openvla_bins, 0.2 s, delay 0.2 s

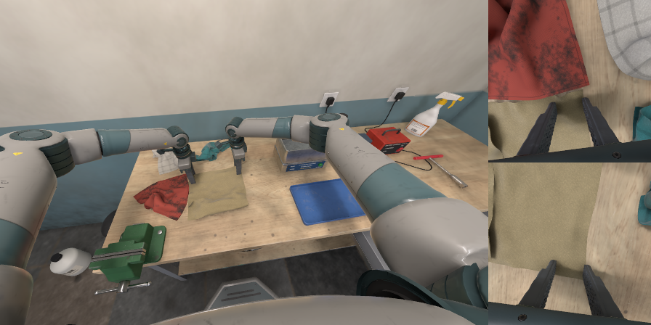R -34 30 859, -1 66 75, -25 -73 64, 48. L -259 74 820, 0 66 75, -24 -73 64, 46. Base. Head -8 48. Camera 1577, 0 -66 -75

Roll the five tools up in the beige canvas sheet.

127 129 130 128 128 128 96 128 129 129 128 128 128 92 128 128 128 128 128
